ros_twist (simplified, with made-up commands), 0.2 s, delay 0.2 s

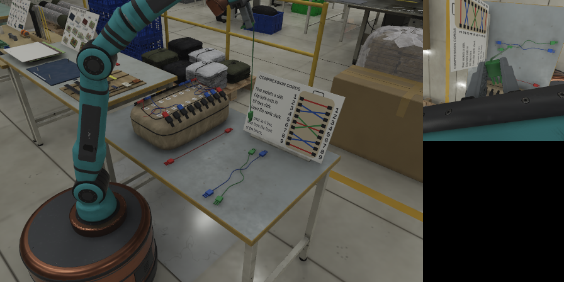R 686 -233 596, 36 -14 -92, -71 -69 -17, 22. Camera 107 -1217 884, 34 76 -56, 91 -41 0

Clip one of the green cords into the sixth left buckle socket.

twist: {linear: {x: 0.019, y: 0.304, z: 0.002}, angular: {x: 0.06, y: 0.11, z: 0.31}}
gripper: {position: 0.000}
